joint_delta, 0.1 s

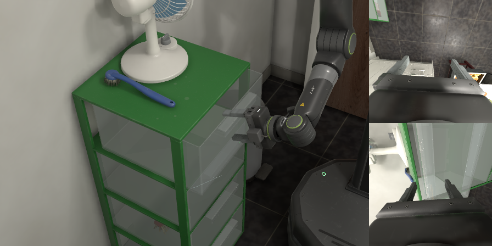R joints 4 -12 71 -80 -89 15, 401 -330 851, 0 -93 -37, 0 37 -93, 73. L joints 45 10 62 11 -106 7, 641 236 987, 0 0 -100, 0 100 0, 110. Torso joints 861. Camera 1346 203 1884, -59 -43 -68, -55 83 -5

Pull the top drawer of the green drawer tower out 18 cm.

R483504581587510434500
